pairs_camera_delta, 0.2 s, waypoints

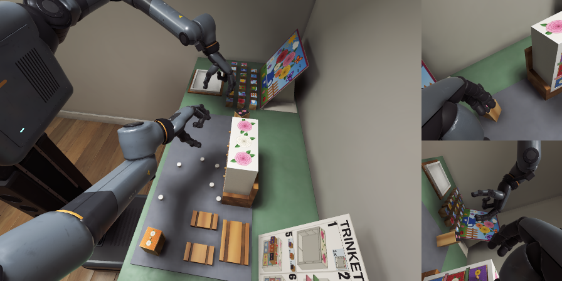R -31 -32 631, 65 35 68, 21 -94 28, 74, tips 17 1 124, 28 92 125, 6 92 125, -13 40 66. L 25 -208 818, -24 76 60, -97 -23 -10, 74, tips 17 -1 124, 28 -92 125, 6 -92 124, -13 -40 66. Base. Camera 719, 2 -64 -77

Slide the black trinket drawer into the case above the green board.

R: position x=-33 y=+61 z=-56 rotation rx=+9.4 ry=-16.8 rz=+18.3 grip=-1 thumb thumb_x=+0 thumb_y=+0 thumb_z=+0 index index_x=+0 index_y=+0 index_z=+0 middle middle_x=+0 middle_y=+0 middle_z=+0 ring ring_x=+0 ring_y=+0 ring_z=-1 | L: position x=+64 y=+24 z=+37 rotation rx=+2.8 ry=-10.8 rz=-23.0 thumb thumb_x=+0 thumb_y=+0 thumb_z=+0 index index_x=+0 index_y=+0 index_z=+0 middle middle_x=+0 middle_y=+0 middle_z=+0 ring ring_x=+0 ring_y=+0 ring_z=+0 | base forward=+0 left=+0 turn_left=+0.0
